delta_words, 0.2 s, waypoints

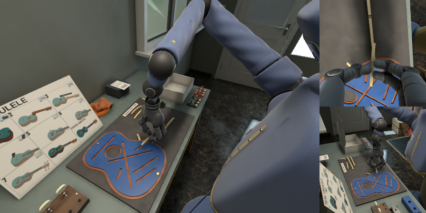R -7 559 486, 0 100 0, 75 0 -66, 1, tips 0 -13 159, 15 10 160, -15 10 160. Base. Camera 625, 3 62 79, 100 -6 0

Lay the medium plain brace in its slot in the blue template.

R left 7 down 4 near 53 tipnear 1 cw 4 close 1t500504498i500498499m500498499 B500500500
